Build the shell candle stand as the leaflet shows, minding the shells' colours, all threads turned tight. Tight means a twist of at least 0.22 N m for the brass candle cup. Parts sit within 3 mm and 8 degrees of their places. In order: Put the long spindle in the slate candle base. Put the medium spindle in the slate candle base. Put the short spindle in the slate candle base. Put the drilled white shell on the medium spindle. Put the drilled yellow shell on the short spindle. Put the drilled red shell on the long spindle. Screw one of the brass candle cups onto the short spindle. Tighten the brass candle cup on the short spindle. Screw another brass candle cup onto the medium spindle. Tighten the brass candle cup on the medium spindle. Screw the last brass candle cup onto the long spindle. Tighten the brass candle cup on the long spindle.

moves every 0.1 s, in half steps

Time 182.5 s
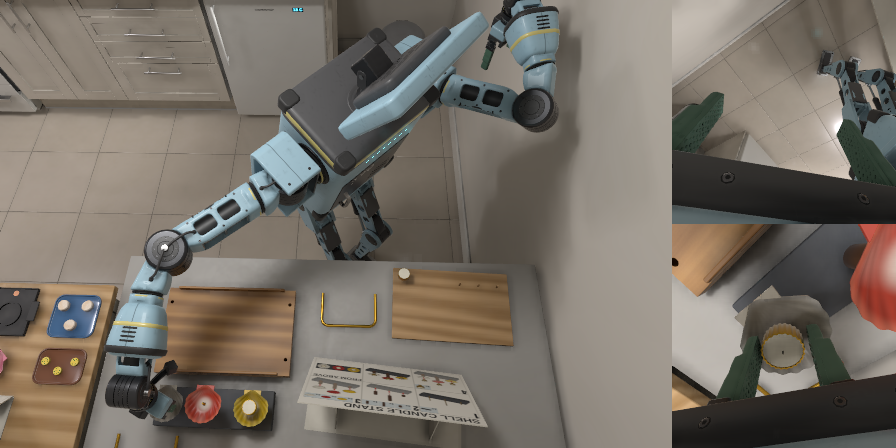C563 R383815281501600500591499458044e396749356 L612753513500600500427500432110e619730443

R500500500501476501500
R500500500500496500500
R499500501500500500486
hold
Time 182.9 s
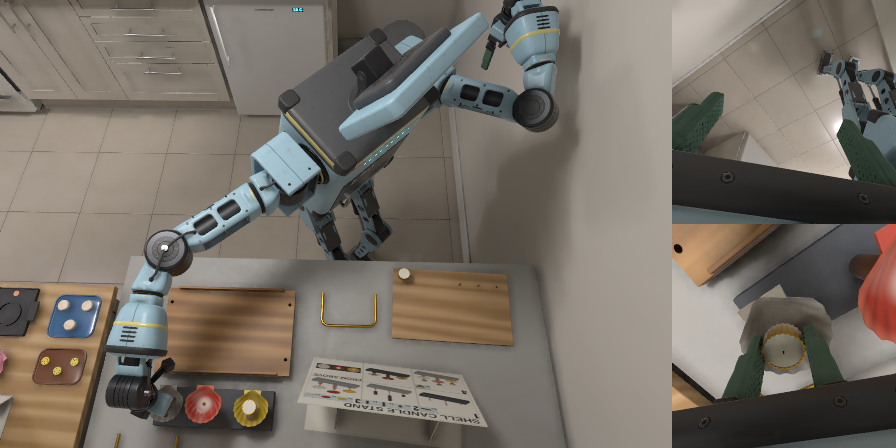C563 R383815281500600500593500462035e396749356 L612753513500600500427500432110e619730443

R500500500
hold
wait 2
R501500499500546500490
R501500499500590500500
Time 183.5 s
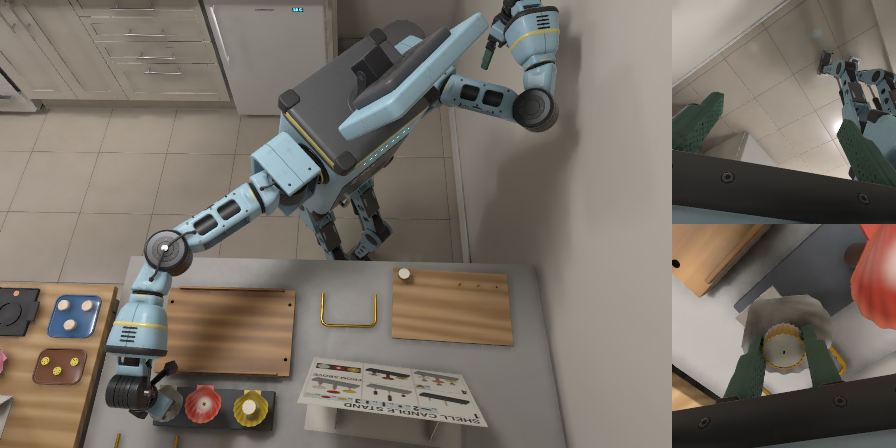C563 R383815281501600500582500443035e396749356 L612753513500600500427500432110e619730443

R501500499500608500500e500504500
R501500499500610500500
R501500499500610500500
R500500500500610500500
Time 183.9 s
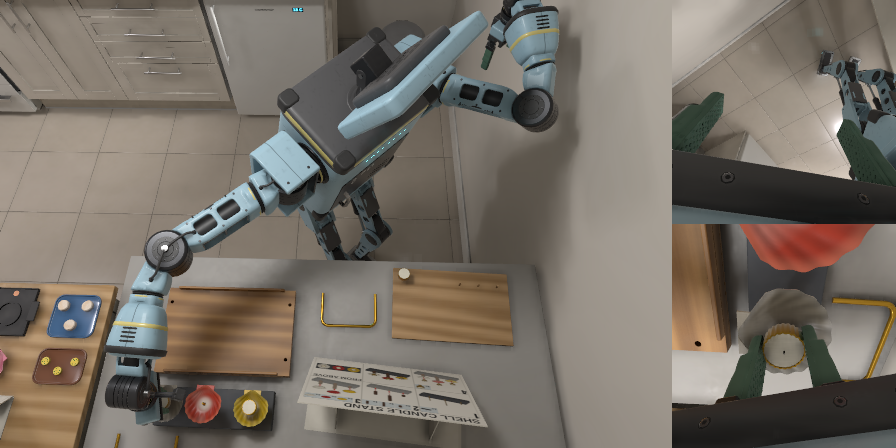C563 R383815281501600500516500401035e396749356 L612753513500600500427500432110e619730443

R500500500500610500500
R500500500500610500500
R501500499500608500500e500504503
R501500499500610500500
